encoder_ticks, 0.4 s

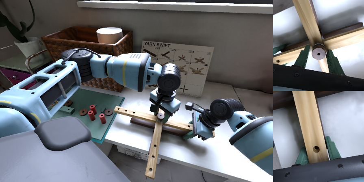R joints 102 7 -79 66 86 -78 -57, 555 48 18, -13 33 -93, 93 37 0, 35. L joints 117 38 -91 104 86 -87 -124, 508 165 89, 0 -1 -100, 17 99 -1, 42. Torso joints 337. Base. Head 39 41. Camera 202 53 510, 58 48 -66, 64 -77 0
3208,2127,1152,2799,3024,1163,1405,35,3385,2484,1016,3232,3027,1058,637,42,337,0,0,2048,2497,2519

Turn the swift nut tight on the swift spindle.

3208,2126,1153,2798,3025,1163,1404,26,3374,2484,1030,3230,3024,1049,1184,42,337,0,0,2048,2496,2519
